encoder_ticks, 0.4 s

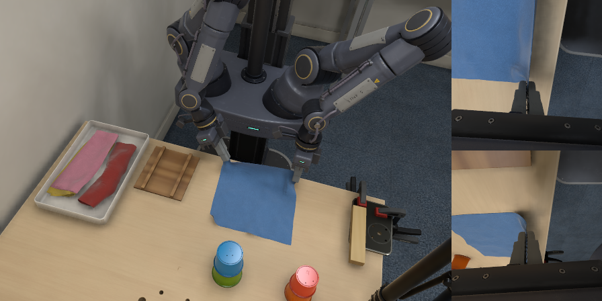R joints -60 56 -45 137 110 45 9, 307 9 55, 12 52 -85, -99 -1 -15, 2. L joints 44 30 42 143 -92 37 -13, 306 230 53, 18 0 -98, -98 0 -18, 2. Torso joints 445. Base. Camera 1049 193 988, -63 -16 -76, -31 95 6
1366,2681,1534,3605,3298,2555,2151,2,2550,2388,2521,3675,996,2473,1904,2,445,0,0,2048

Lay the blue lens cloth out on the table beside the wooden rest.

1400,2671,1523,3491,3048,2562,2404,3,2542,2417,2545,3556,1246,2553,1677,2,444,0,0,2048
